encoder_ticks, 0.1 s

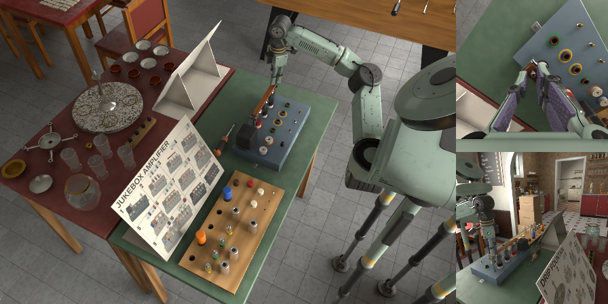R joints 76 105 -77 76 102 -105 -43, 688 -342 162, 1 0 -100, -73 68 0, 16. Torso joints 621. Base. Camera 303 780 1189, 29 -53 -79, -89 -46 -2
2916,3241,1172,2917,3205,848,1554,16,621,0,0,2048

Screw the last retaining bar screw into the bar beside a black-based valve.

2923,3246,1166,2928,3212,853,1224,16,621,0,0,2048
